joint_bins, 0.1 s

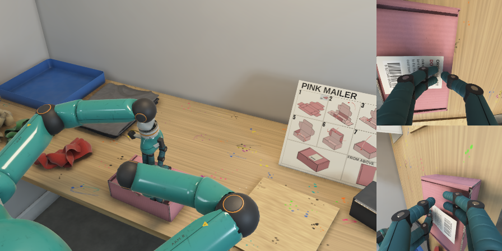R joints 131 55 -80 127 60 -84 -87, 525 -16 104, 67 14 -73, -72 -14 -68, 14, tips 0 -16 145, 12 15 147, -12 15 146. L joints 125 51 -71 86 92 -95 -108, 589 79 91, 14 1 -99, 98 14 15, 5, tips 0 12 145, 12 -10 147, -12 -11 147. Torso joints 314. Base. Camera -125 -661 954, 63 53 -57, 62 -78 -4

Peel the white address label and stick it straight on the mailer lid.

127 128 127 127 127 129 128 29 128 128 128 128 128 128 128 128 128 128 128 128 128 128 128 128 35 128 128 128 128 127 127 128 128 128 128 128 128 128
